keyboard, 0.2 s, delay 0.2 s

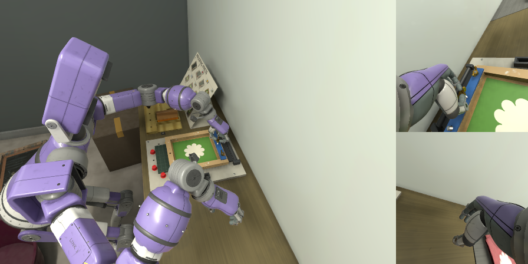R 75 631 283, 0 100 0, 98 0 -19, 46, tips 15 17 125, 21 77 126, 4 77 126, -13 77 122. L 98 753 686, -1 100 -1, -91 -1 41, 4, tips 18 -33 107, 18 -59 108, 7 -45 63, -10 -43 56. Base. Camera 822, 0 71 71, 100 0 0

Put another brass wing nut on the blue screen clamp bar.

L> f1 w1 k1 j1 x4
